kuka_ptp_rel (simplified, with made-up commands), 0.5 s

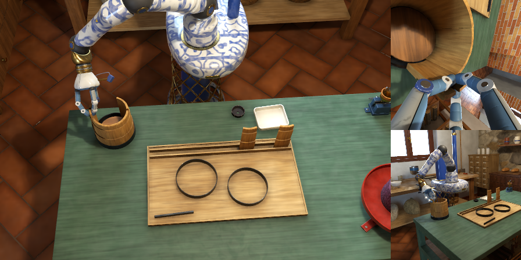R joints 47 51 -35 101 -92 -69 72, 381 -435 168, 70 7 -71, 66 -43 61, 2, tips 0 -6 146, 7 2 146, -12 7 147. Torso joints 582. Base. Camera 1311 -118 1442, -54 4 -84, 8 100 0

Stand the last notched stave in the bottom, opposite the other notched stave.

PTP_REL {A1 0.36, A2 1.53, A3 0.68, A4 -0.73, A5 0.58, A6 0.17, A7 -0.95}
GRIP(10.1)
